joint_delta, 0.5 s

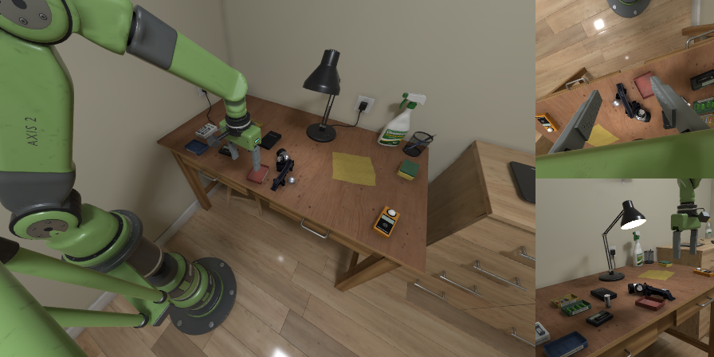R joints 24 29 100 -15 57 -34, 381 -173 222, 3 -1 -100, 9 100 -1, 81. Camera 66 -441 631, 55 32 -77, 51 -86 0

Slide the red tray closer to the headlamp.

R429671333504440714483
